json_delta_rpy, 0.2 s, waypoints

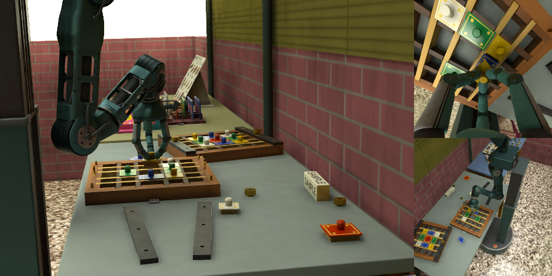R 216 169 100, 1 0 -100, 3 -100 0, 12, tips 0 -14 152, 13 8 152, -13 7 152. Base. Camera 104 -1409 438, 16 97 -19, 98 -17 -3

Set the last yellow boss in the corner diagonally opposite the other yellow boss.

{"arm": {"position": {"x": -44.5, "y": 87.1, "z": 1.3}, "rotation": {"roll": 0.0, "pitch": 0.6, "yaw": 13.0}, "grip": 0.00, "thumb": {"thumb_x": 0.0, "thumb_y": 8.5, "thumb_z": -4.1}, "index": {"index_x": -11.7, "index_y": -6.6, "index_z": -6.2}, "middle": {"middle_x": 10.6, "middle_y": -6.5, "middle_z": -6.1}}, "base": {"forward": -0.1, "left": 0.0, "turn_left": 0.0}}
